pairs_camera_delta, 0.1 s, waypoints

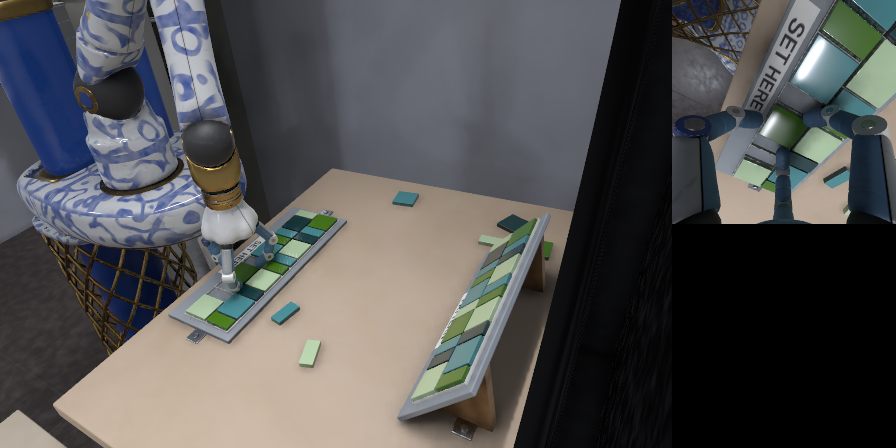R -164 83 825, 7 81 59, 85 25 -46, 51, tips 0 -34 136, 29 15 138, -30 16 138. Base. Camera 523, -12 -83 -55

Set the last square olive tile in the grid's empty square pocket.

position x=+0 y=-1 z=+0 rotation rx=+0.0 ry=+0.1 rz=+0.7 grip=+7 thumb thumb_x=+0 thumb_y=-1 thumb_z=+1 index index_x=+6 index_y=+3 index_z=+5 middle middle_x=-1 middle_y=+2 middle_z=+1 | base forward=-1 left=+0 turn_left=+0.0
